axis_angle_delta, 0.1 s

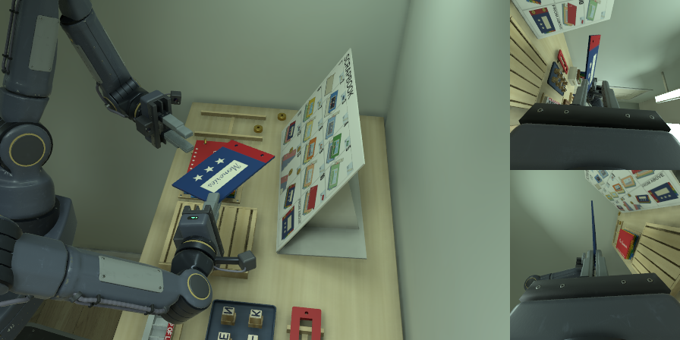R 495 167 210, -15 99 -5, 21 -2 -98, 3. L 381 312 215, 88 -48 0, 0 0 100, 26. Base. Camera 784 -551 966, -21 72 -66, 95 30 2

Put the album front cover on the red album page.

right position: -0.4 -0.2 0.4; rotation: 0.17 0.94 -0.30 8.3; gripper: 0.0
left position: 0.9 -0.6 0.0; rotation: 0.53 -0.56 0.63 0.1
base: 0.0 0.0 0.0
